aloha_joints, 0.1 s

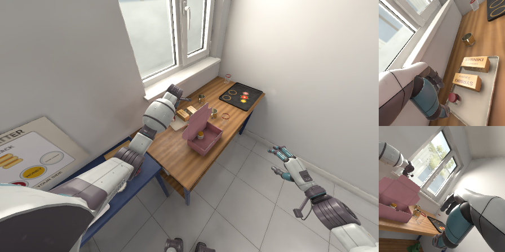R joints -28 49 9 123 -12 5 52, 488 -346 219, 70 26 -67, 60 31 74, 74, tips 21 11 153, 30 105 155, 6 105 154. L joints 46 15 -21 78 -2 -80 25, 838 269 159, -5 20 -98, -97 -24 0, 54, tips 21 -21 153, 30 -95 155, 6 -95 155. Torso joints 555. Base. Head 11 48. Camera 124 14 803, 65 12 -75, 18 -98 0
[0.801, 0.270, -0.360, 1.359, -0.031, -1.389, 0.431, 0.45, 0.021, -0.021, 0.153, 0.030, -0.095, 0.155, 0.006, -0.095, 0.155, -0.480, 0.852, 0.163, 2.150, -0.213, 0.085, 0.910, 0.62, 0.021, 0.011, 0.153, 0.030, 0.105, 0.155, 0.006, 0.105, 0.154, 0.555, 0.000, 0.000, 0.000, 0.184, 0.844]

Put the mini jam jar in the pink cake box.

[0.808, 0.250, -0.340, 1.255, -0.061, -1.319, 0.497, 0.46, 0.021, -0.021, 0.153, 0.030, -0.096, 0.155, 0.006, -0.095, 0.155, -0.481, 0.850, 0.163, 2.149, -0.213, 0.087, 0.910, 0.62, 0.021, 0.011, 0.153, 0.030, 0.105, 0.155, 0.006, 0.105, 0.155, 0.555, 0.000, 0.000, 0.000, 0.185, 0.844]
